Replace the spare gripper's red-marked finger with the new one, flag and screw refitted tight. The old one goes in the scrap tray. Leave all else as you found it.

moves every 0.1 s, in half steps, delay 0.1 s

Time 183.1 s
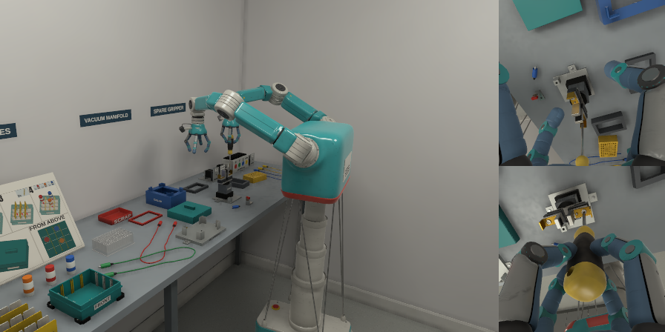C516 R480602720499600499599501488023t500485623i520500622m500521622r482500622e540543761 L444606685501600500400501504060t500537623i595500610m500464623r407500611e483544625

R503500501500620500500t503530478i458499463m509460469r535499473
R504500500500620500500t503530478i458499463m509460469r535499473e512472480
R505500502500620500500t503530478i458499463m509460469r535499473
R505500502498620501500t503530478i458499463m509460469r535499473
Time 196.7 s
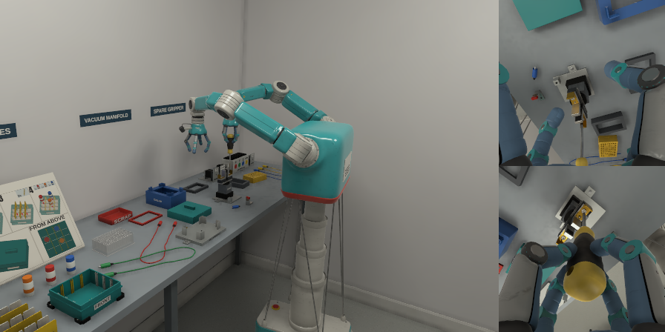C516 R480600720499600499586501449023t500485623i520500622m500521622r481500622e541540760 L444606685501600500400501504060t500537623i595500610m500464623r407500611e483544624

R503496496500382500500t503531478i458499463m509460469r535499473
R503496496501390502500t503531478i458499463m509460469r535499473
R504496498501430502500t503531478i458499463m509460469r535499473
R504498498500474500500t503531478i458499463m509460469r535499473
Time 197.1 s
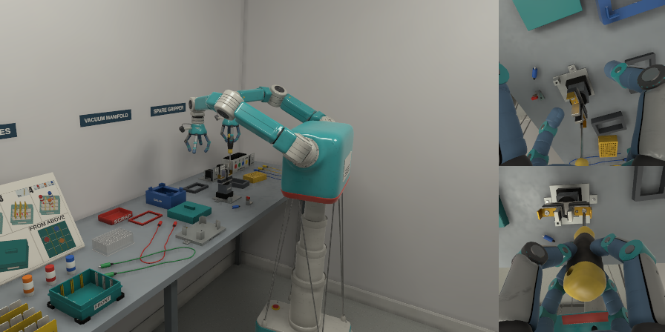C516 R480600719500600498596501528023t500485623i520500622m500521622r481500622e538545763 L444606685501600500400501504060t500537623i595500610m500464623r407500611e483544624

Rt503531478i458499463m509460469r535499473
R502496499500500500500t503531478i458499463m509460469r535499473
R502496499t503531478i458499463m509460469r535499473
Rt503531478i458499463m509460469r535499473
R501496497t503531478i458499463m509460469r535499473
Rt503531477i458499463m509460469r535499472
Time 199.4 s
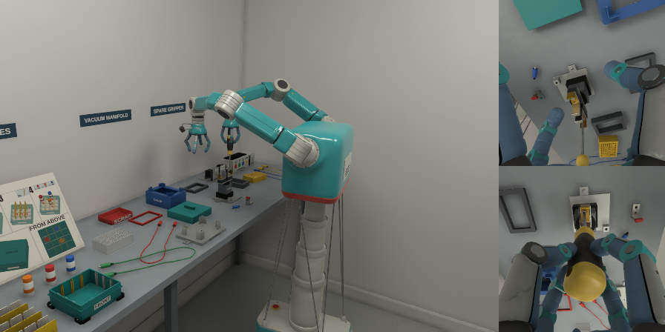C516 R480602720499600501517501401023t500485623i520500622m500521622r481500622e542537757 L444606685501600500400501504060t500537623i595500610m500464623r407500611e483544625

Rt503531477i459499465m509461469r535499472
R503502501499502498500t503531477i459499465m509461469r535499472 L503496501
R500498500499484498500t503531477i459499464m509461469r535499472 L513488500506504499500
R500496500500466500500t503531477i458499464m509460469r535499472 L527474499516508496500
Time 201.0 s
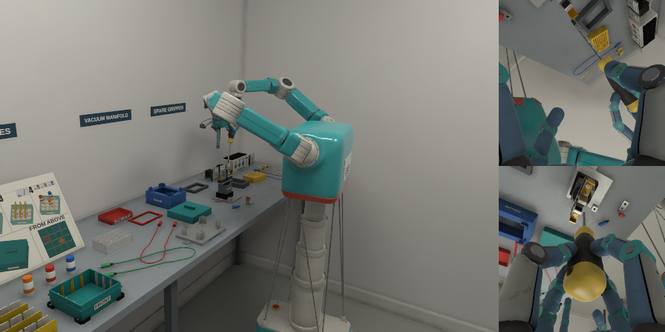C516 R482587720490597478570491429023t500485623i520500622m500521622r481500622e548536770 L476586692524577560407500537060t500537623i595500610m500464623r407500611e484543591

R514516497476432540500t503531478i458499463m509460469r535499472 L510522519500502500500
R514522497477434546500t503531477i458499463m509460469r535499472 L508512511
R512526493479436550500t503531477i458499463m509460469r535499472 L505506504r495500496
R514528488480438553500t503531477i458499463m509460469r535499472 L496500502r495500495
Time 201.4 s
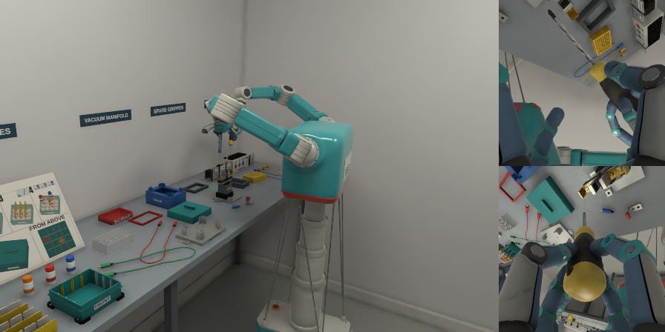C516 R483591719479586453596508472023t500485623i520500622m500521622r481500622e553548786 L479592697525577559408500539060t500537623i595500610m500464623r407500611e483545594

R512528485481446555500t503531477i458499463m509460469r535499472 Lr496500496
R511530490485454553500t503531477i458499463m509460469r535499472 Lr500500499
R509522491489468540500t503531477i458499463m509460469r535499472 Lr501500501
R505512493493480526500t503531477i458499463m509460469r535499472
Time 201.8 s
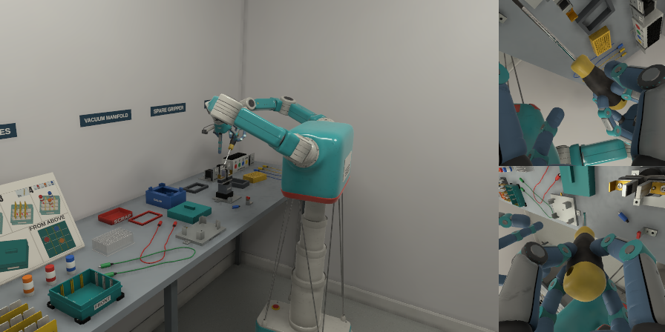C516 R485597716472569433589544508023t500485623i520500622m500521622r481500622e556564797 L478593697525577559408500538060t500537623i595500610m500464623r403500607e482545595

R502504495498490513500t503531477i458499463m509460469r535499472
Rt503531477i458499463m509460469r535499472
R502498499t503531477i458499463m509460469r535499472
Rt503531477i458499463m509460469r535499472
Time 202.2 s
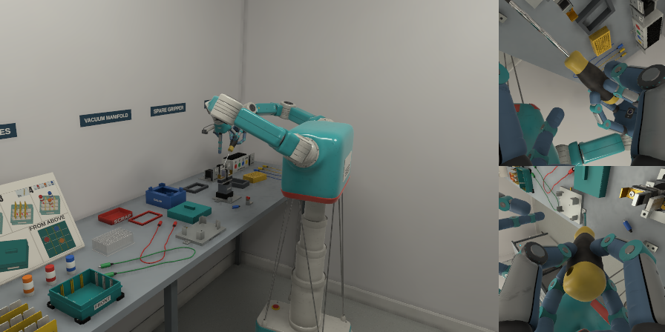C516 R485599715471564429582555515023t500485623i520500622m500521622r481500622e557569799 L478593697525577559408500538060t500537623i595500610m500464623r404500608e482545595

Rt503531477i458499463m509460469r535499472
Rt503531477i458499463m509460469r535499472
Rt503531477i458499463m509460469r535499472
R502498499t503531477i458499463m509460469r535499472
Rt503531477i458499463m509460469r535499472
Rt503531477i458499463m509460469r535499472
Rt503531477i458499463m509460469r535499472
Rt503531477i458499463m509460469r535499472
Rt503531477i458499463m509460469r535499472 L503500501
Rt503531477i458499463m509460469r535499472 L505504506
Rt503531477i458499463m509460469r535499472 L510514515
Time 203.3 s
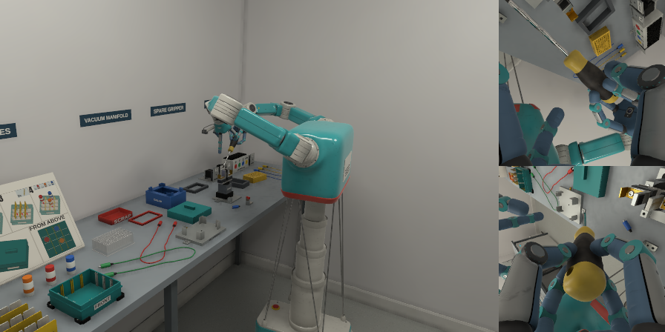C516 R485600715471564429583554515023t500485623i520500622m500521622r481500622e557569799 L478593697525577559407500538060t500537623i595500610m500464623r404500608e482545595

Rt503531477i458499463m509460469r535499472 L513524525
Rt503531477i458499463m509460469r535499472 L516530530
Rt503531477i458499463m509460469r535499472 L517532532
Rt503531477i458499463m509460469r535499472 L516532530
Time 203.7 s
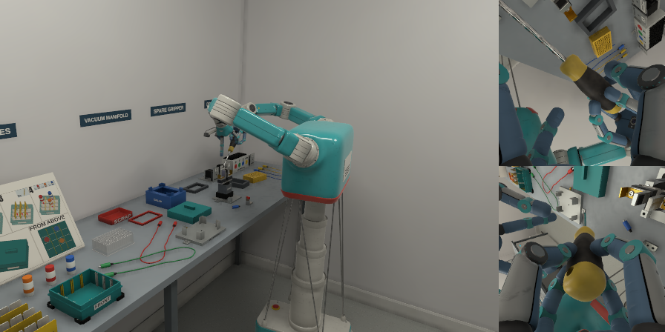C516 R485600715471564429583554515023t500485623i520500622m500521622r481500622e557569799 L480598702525577559408500538060t500537623i595500610m500464623r404500608e481546599

Rt503531477i458499463m509460469r535499472 L513526525
Rt503531477i458499463m509460469r535499472 L508518516
Rt503531477i458499463m509460469r535499472 L506512511
Rt503531477i458499463m509460469r535499472 L505506504
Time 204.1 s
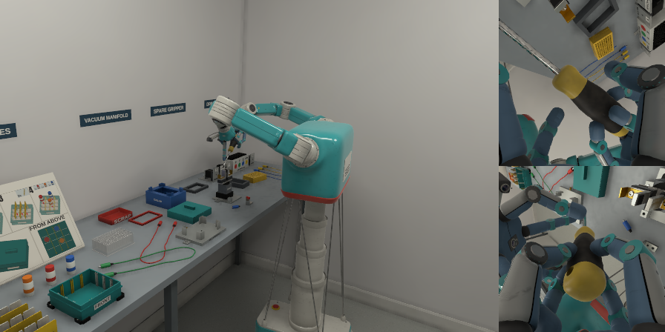C516 R485600715471564429583554515023t500485623i520500622m500521622r481500622e557569799 L483604707525577559408500538060t500537623i595500610m500464623r404500608e480548605

Rt503531477i458499463m509460469r535499472
Rt503531477i458499463m509460469r535499472
Rt503531477i458499463m509460469r535499472
Rt503531477i458499463m509460469r535499472
Rt503531477i458499463m509460469r535499472 Lt500492500m500508500
Rt503531477i458499463m509460469r535499472 Lt500488500m500512500
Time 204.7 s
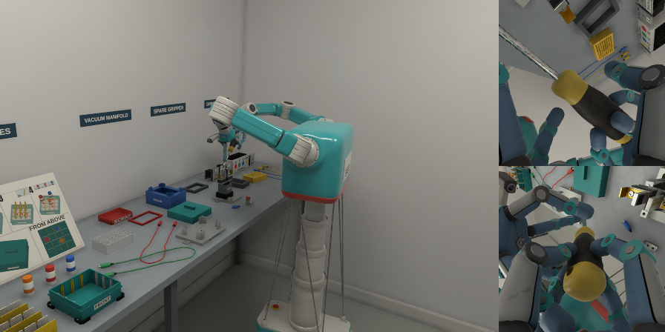C516 R485600715471564429583554515023t500485623i520500622m500521622r481500622e557569799 L483605708525577559407500538060t500537623i595500610m500464623r404500608e479548606

Rt503531477i458499463m509460469r535499472 Lt500488500m500512500
Rt503531477i458499463m509460469r535499472 Lt500488500m500512500
Rt503531477i458499463m509460469r535499472 Lt500488500m500512500
Rt503531477i458499463m509460469r535499472 Lt500493500m500508500
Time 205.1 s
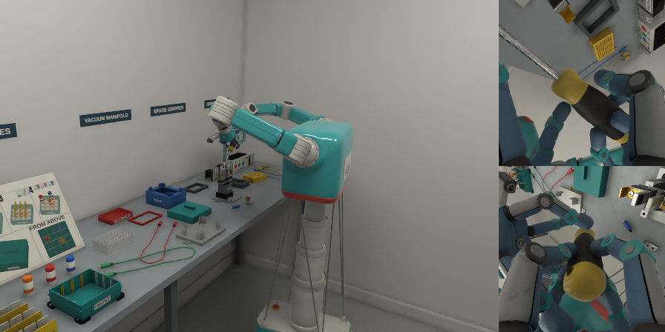C516 R485600715471564429583554515023t500485623i520500622m500521622r481500622e557569799 L483605708525577559407500538034t500523623i595500610m500476623r404500608e479548606

Rt503531477i458499463m509460469r535499472 Lt500492497i500500499m500512495r502500502
Rt503531477i458499464m509460469r535499472 Lt500483490i498500502m500525485r505500504
Rt503531477i458499463m509460469r535499472 Lt500475482i496500503m500536472r505500504
Rt503530478i458499463m509460469r535499472 Lt500475482i495500504r505500504
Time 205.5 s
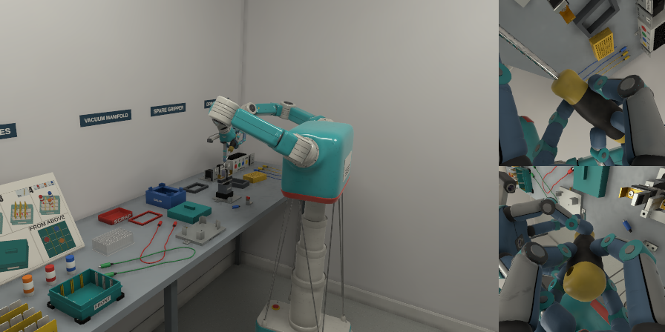C516 R485599715471564429583554515023t500485623i520500622m500521622r481500622e557569799 L483605708525577559407500538022t500517623i593500611m500481623r405500610e479548606

Rt503530478i458499463m509460469r535499472 Lt500474482i494500504m500536472r505500504
Rt503531477i458499463m509460469r535499472 Lt500475483r505500504
Rt503531477i458499463m509461469r535499472 Lt500475484i495500504r506500504
Rt503531477i458499463m509461469r535499472 Li494500504r506500504
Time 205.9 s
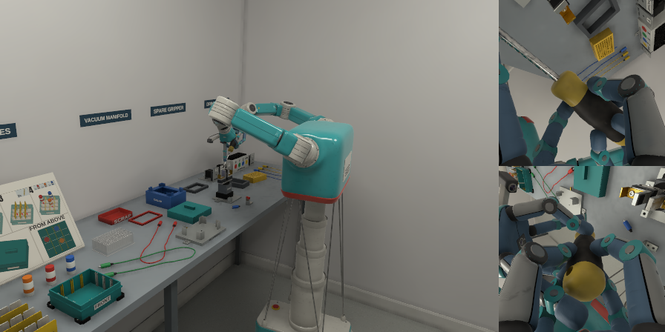C516 R485599715471564429583554515023t500485623i520500622m500521622r481500622e557569799 L483606708525577559407500538021t500516622i590500614m500482623r411500615e479548606

Rt503531477i458499463m509461469r535499472
Rt503531477i458499463m509461469r535499472 Lr505500503
Rt503531477i458499463m509461469r535499472 Li494500504
Rt503531477i458499463m509461469r535499472 L502494499
Rt503531477i458499463m509461469r535499471
Rt503531477i458499463m509461469r535499471 L501494497
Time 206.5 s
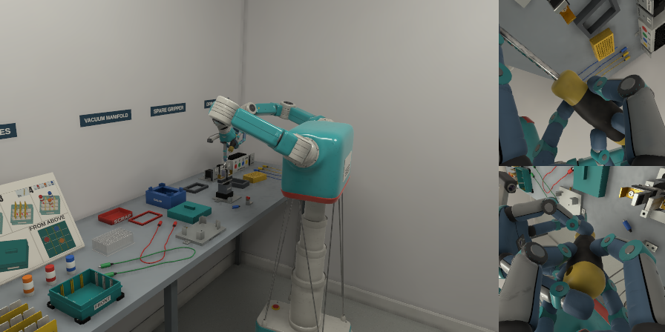C516 R485599715471564429583554515023t500485623i520500622m500521622r481500622e557569799 L483605708525577559408500538021t500516622i587500616m500482623r417500619e480548606

Rt503531477i458499463m509461469r535499471
Rt503530477i458499463m509461469r536499471
Rt502524485i465499475m505466477r529499481
Rt501509496i486500494m503488495r511500495
Rt500499500i501500500m500501500r499500500
Rt500498500i502500500m500502500r498500500
Rt500497500i502500500m500503500r498500500
Rt500497499i503500499m500503500r497500499
Rt500486499i512500500m500512501r488500500
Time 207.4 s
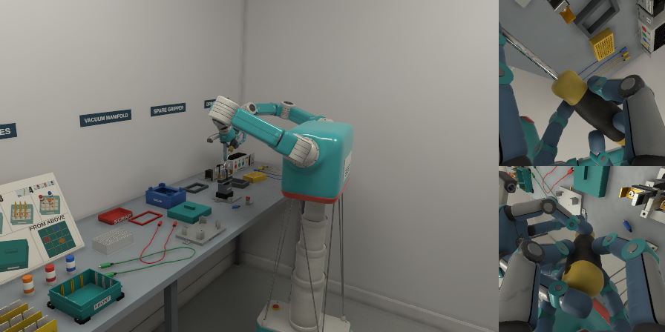C516 R485599715471564429583554515029t500481624i522500623m500523622r478500623e557569799 L483605708525577559408500538021t500516622i587500616m500482623r417500619e480548606

Rt500479499i515500501m500515501r482500500
Rt500485500i511500501m500510501r488500501
Rt500494500m500505500
R503496501t500501500r499500500
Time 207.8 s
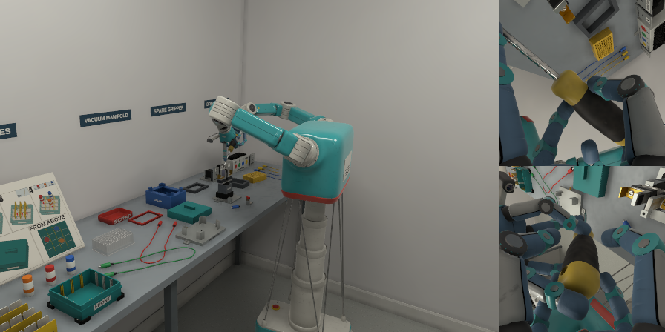C516 R485600715471564429583554515060t500463623i535500623m500535623r464500623e557569799 L483605708525577559407500538021t500516622i586500616m500482623r417500619e479548606

R505490506
R508482516t500501500
R514470531
R521460543
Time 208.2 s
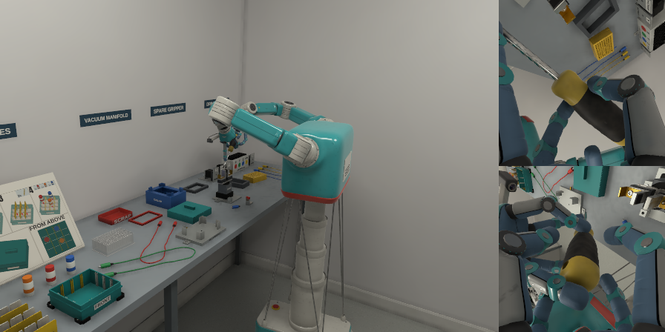C516 R486598717471564429583554515060t500463623i536500623m500537623r463500623e558568800 L483605708525577559407500538021t500516622i586500616m500482623r417500619e479548606

R526460550502500499500
R528468553505500497500e542480519
R531486554516504492500 L499496485496500502500
R532502553527508486500 L494496467491500505500e510480485
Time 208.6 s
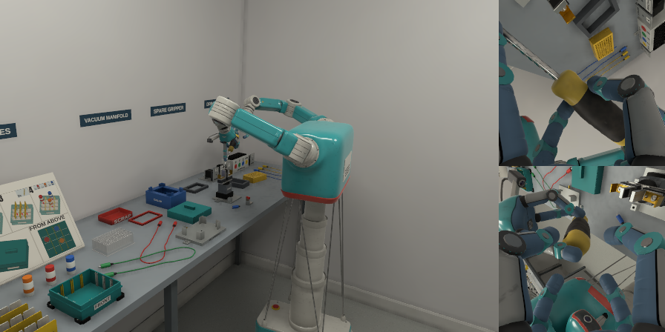C516 R491591728471565430583553515060t500463623i536500623m500537623r463500623e566565804 L483605708525577559407500538021t500516622i586500616m500482623r417500619e479548606

R534514552534508482500 L487496441483500507500
R537520553534508482500 L481496420476500510500
R537522553534508482500 L475498405470500511500
R535522554534508482500 L474496399468500512500
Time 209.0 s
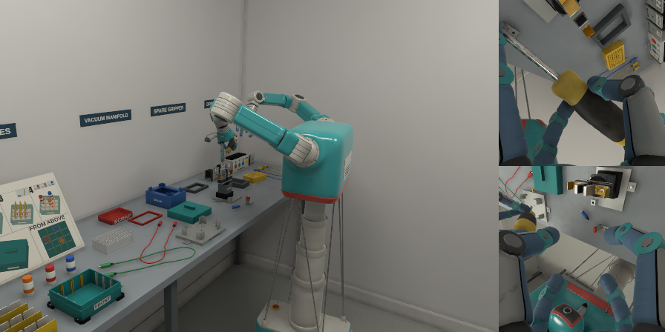C516 R498594740476582447590539520060t500463623i536500623m500537623r463500623e572558805 L480605696521584550407500538021t500516622i586500617m500482623r417500619e482543600

R535522554534508482500 L475496396466500513500
R536522551534508482500 L475496396466500513500
R534522552535510484500 L475498396466500513500e526480464
R534522552535510484500 L474498399469500514500e526482464
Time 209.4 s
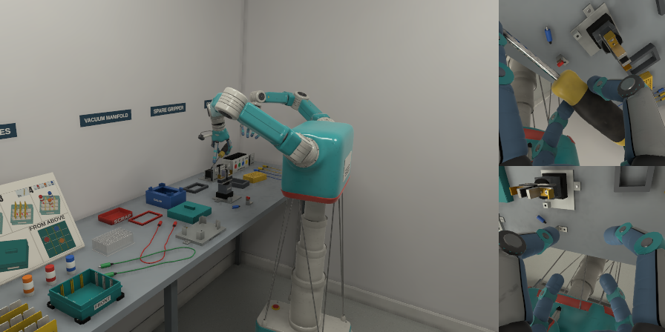C516 R506600752486594470595521522060t500463623i536500623m500537623r463500623e575555804 L473606673512595528407500538021t500516622i586500617m500482623r417500619e487539590

R533520550530508484500 L476498402471500513500e523488466
R530518545528506485500 L479498412472500510500
R522514534521506489500 L483498434477500508500
R513508520514504493500 L490496460485500506500
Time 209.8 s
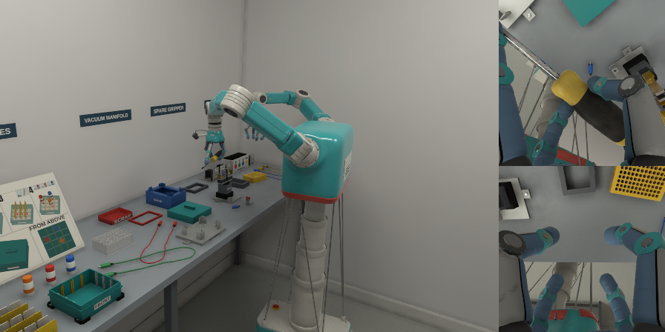C516 R513605764496600494598505519060t500463623i536500623m500537623r463500623e577553804 L467606652503600507407500538021t500516622i586500617m500482623r417500619e492536582

R507504510 L497496481
hold
L502498499
hold
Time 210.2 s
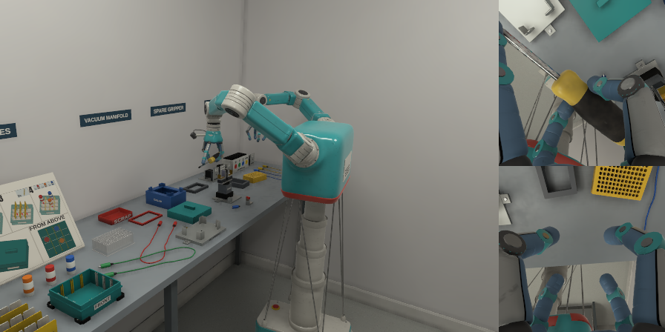C516 R515606767500600500598500518060t500463623i536500623m500537623r463500623e577552804 L466606646500600500407500538021t500516622i586500617m500482623r417500619e493536581

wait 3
L503498501
hold
L502498499
hold
hold
R502502490500506500500t500508500i491500500m500492500r508500500
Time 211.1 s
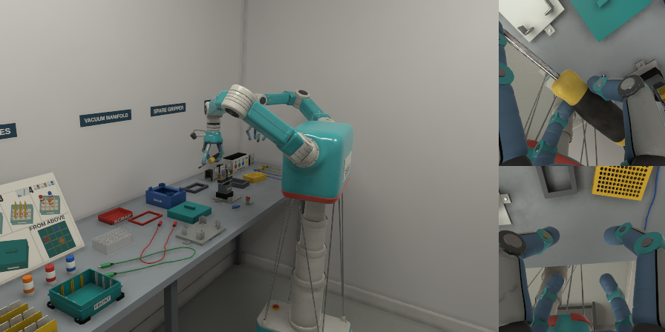C516 R515606767500600500598500518060t500463623i536500623m500537623r463500623e577552804 L466606646500600500407500538021t500516622i586500617m500482623r417500619e493536581

R501508477500514500500t500512500i488500500m500488500r512500500
R498518454500524500500t500512500i488500500m500488500r512500500e475492486
R495526435500534500500t500504499i493500498m500493498r507500498
R493534418500542500500t500515494i478500490m500478491r522500491
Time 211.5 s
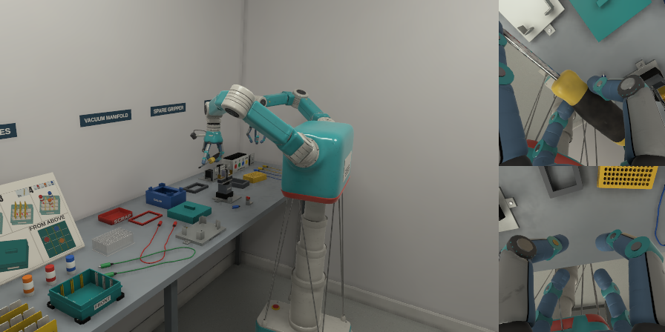C516 R514610760500600500600500504038t500475623i525500623m500526623r474500623e574552802 L466606647500600500407500538021t500516622i586500617m500482623r417500619e493536581

R492540407500550500500t500503499i495500499m500495499r505500499
R494542402500554500500t500511495i484500493m500485493r515500493
R493542400500554500500t500494503i508500504m500507504r493500504
R493542400498554501500t500495503i509500504m500508504r492500504e430500440
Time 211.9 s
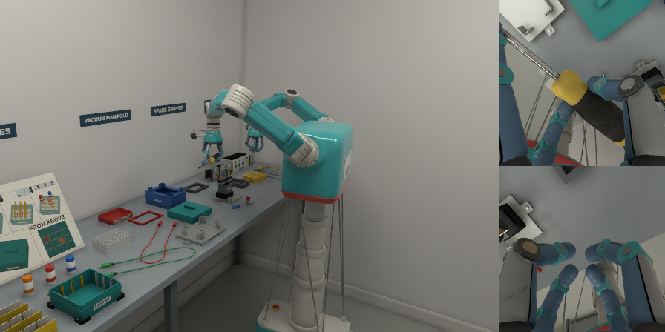C516 R512619740500600501595500468015t500484619i511500618m500512618r487500618e560551795 L466606646500600500407500538021t500516622i586500617m500482623r417500619e493536581

R492540403498554501500e432498432
R492540403500556500500
R493542400500556500500
R493542400498554501500
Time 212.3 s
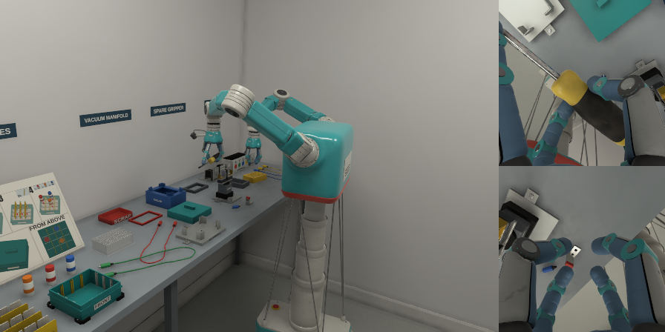C516 R510628718501600501574500433031t500478623i522500623m500522623r478500623e545551780 L466606647500600500407500538021t500516622i586500617m500482623r417500619e493536581

R492542403498554501500
R493544409498554501500
R494546415500552500500
R496550432500540500500
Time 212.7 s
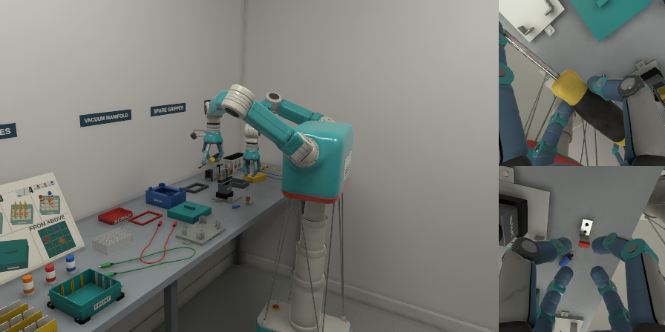C516 R508638698500600500543500410031t500478623i522500623m500522623r478500623e533555761 L466606646500600500407500538021t500516622i586500617m500482623r417500619e493536581

R497556452498526501500
R499556473498512501500
R501550488
R501536497
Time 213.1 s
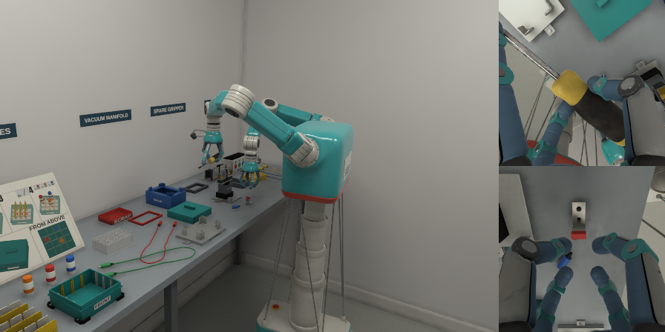C516 R507651689501600500527500404031t500478623i522500623m500522623r478500623e528562749 L466606646500600500407500538021t500516622i586500617m500482623r417500619e493536581

R502522499
R502508499
R502500499
hold
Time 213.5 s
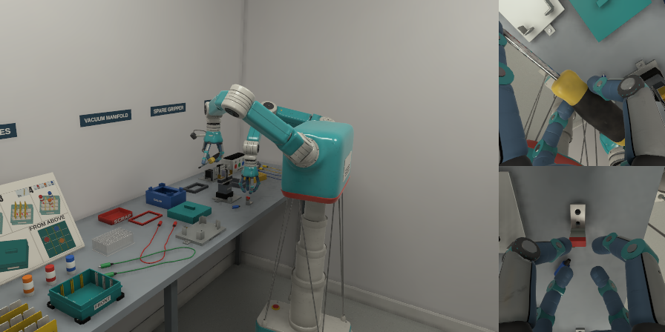C516 R507655689500600500527500404031t500478623i522500623m500522623r478500623e527566748 L466606646500600500407500538021t500516622i586500617m500482623r417500619e493536581

hold
R501506502501502502500
R497516504
R497528504
R496536505500502500500
R497536504
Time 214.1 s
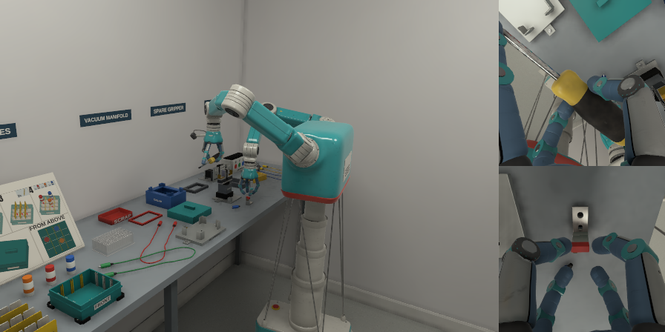C516 R506659689500600500526500404031t500478623i522500623m500522623r478500623e526568748 L466606646500600500407500538021t500516622i586500617m500482623r417500619e493536581

R501528502
R502518499
R502508499
R502502499
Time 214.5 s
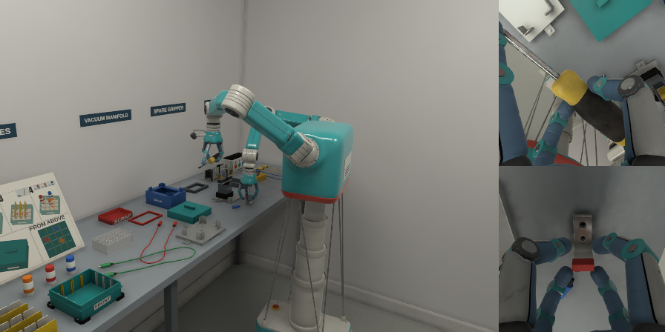C516 R506666690500600500526500403031t500478623i522500623m500522623r478500623e525573747 L466606646500600500407500538021t500516622i586500617m500482623r417500619e493536581

hold
R502498499
hold
Rt500504500i496500500m500496500r504500500
Rt500505500i495500500m500495500
Rt500505500i495500500r505500500
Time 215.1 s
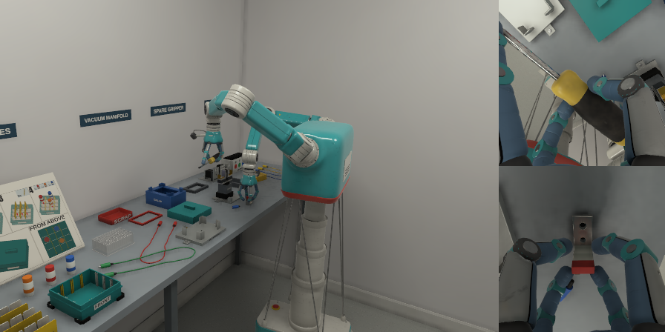C516 R506666690500600500526500403028t500480623i521500623m500521623r479500623e525573747 L466606646500600500407500538021t500516622i586500617m500482623r417500619e493536581

Rt500505500i495500500m500495500r505500500
Rt500505500i495500500m500495500r505500500
Rt500505500i495500500m500495500r505500500
Rt500505500i495500500m500495500r505500500
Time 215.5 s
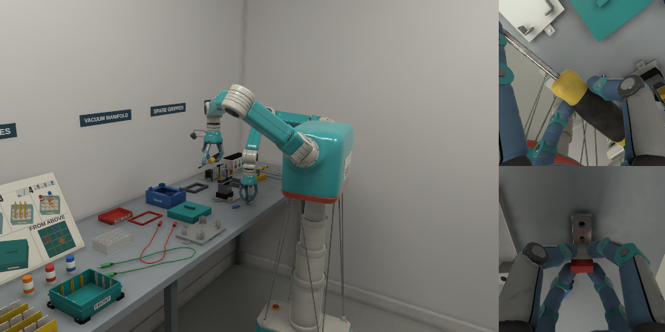C516 R506666690500600500526500403016t500486623i515500623m500516623r484500623e525573747 L466606646500600500407500538021t500516622i586500617m500482623r417500619e493536581

Rt500501499i498500499m500498499r502500499
Rt500504497i492500496m500492496r508500496
Rt500509495i487500492m500485492r514500492
R502496499t500511494i484500490m500483490r517500490
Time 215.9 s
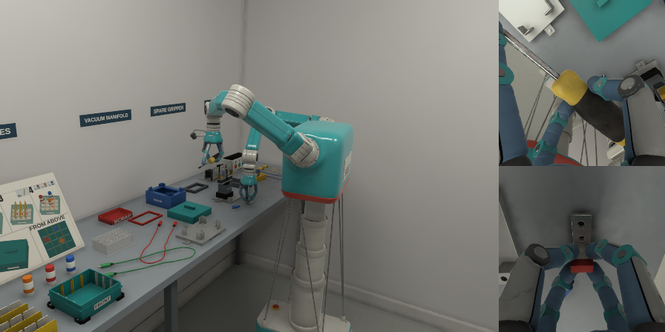C516 R506666690500600500526500403014t500487623i513500623m500514623r486500623e525573747 L466606646500600500407500538021t500516622i586500617m500482623r417500619e493536581

R502488499i485500491r516500491
R502478499
R502460499t500505497i490500495m500489494r511500495
R500442500
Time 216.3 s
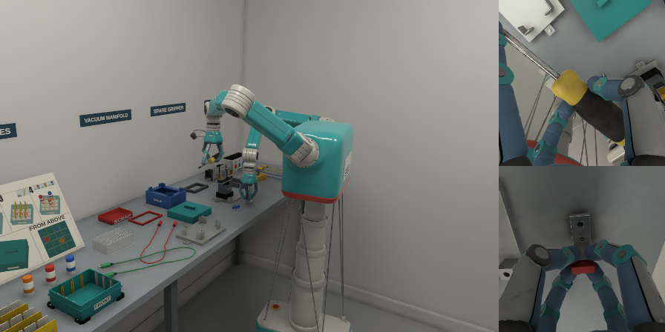C516 R506664690500600500526500403011t500489622i513500622m500513623r487500622e525572747 L466606646500600500407500538021t500516622i586500617m500482623r417500619e493536581

R501426502t500506497i488500494m500487493r512500494
R502416499t500508496i486500493m500485492r514500492
R502404499i485500492m500483491r516500491
R503396501
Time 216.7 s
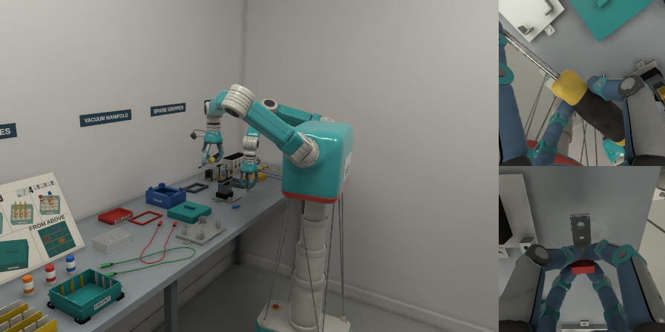C516 R506648690500600500525500403011t500489622i513500622m500513623r487500622e528563750 L466606646500600500407500538021t500516622i586500617m500482623r417500619e493536581

R503392501
R503394505m500484491
R505410522
R508432545
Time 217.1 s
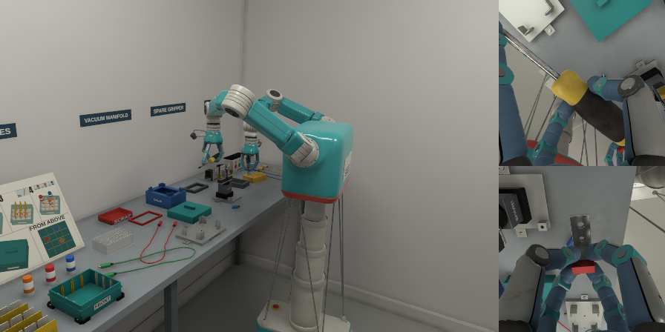C516 R506625691500600500525500403011t500489622i513500622m500513623r487500622e532551753 L466606646500600500407500538021t500516622i586500617m500482623r417500619e493536581

R511456573
R511474594
R511484603
R513486606
